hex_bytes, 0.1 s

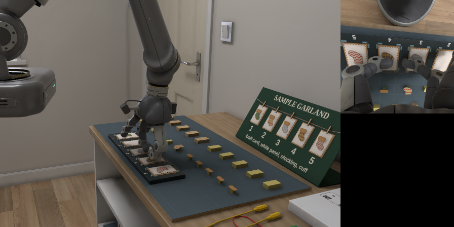R -54 391 990, -13 99 3, -45 -8 89, 19, tips 0 -22 158, 30 124 157, 0 21 161, -30 124 157. Base. Camera 427, 1 26 96, 100 -2 0

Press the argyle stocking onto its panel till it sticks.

7FA7FB828800800800DF8800800800800800800800800800800800800800800800
